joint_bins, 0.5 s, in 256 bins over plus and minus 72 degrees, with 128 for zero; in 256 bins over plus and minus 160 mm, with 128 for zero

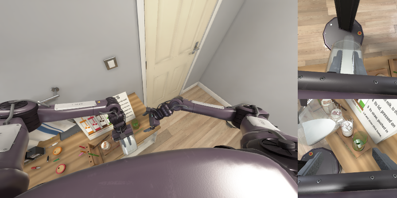R joints 40 47 -75 102 -43 -7 37, 396 -34 215, 5 63 -78, 100 -8 0, 110. L joints 73 31 -111 100 -69 11 -10, 275 95 220, -50 -11 -86, -21 98 0, 22. Torso joints 943. Base. Camera 128 -13 883, 57 -10 -82, -18 -98 0

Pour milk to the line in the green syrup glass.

128 128 128 128 128 128 128 255 127 129 127 132 131 120 131 0 128 128 128 128
